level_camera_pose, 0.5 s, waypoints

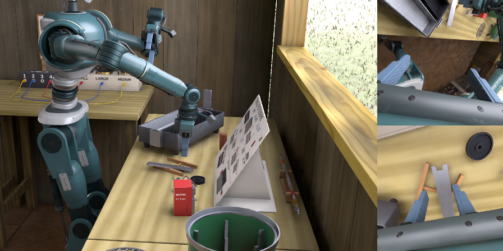R 0 627 1639, -6 100 2, -5 2 -100, 47. L -155 358 2020, -8 72 -69, -1 -69 -72, 110. Base. Camera 705, 1 31 95, 100 -2 0
R500657660494600502495502400047 L461589755492572431499431428110 B500500500

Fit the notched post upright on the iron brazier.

R500673659491600500492499400047
